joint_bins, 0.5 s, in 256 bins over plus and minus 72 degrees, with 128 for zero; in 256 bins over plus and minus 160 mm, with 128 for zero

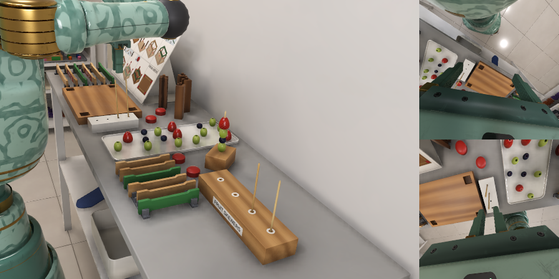R joints 96 10 -88 94 126 -112 -40, 428 17 197, 0 1 -100, -33 -94 -1, 20. L joints 124 41 -92 143 147 -100 131, 255 138 282, 0 0 -100, 0 100 0, 110. Torso joints 364. Base. Camera -282 -969 548, 69 58 -43, 67 -74 8

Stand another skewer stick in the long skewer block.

117 124 124 129 112 130 132 46 128 128 128 128 127 128 128 255 129 128 128 128
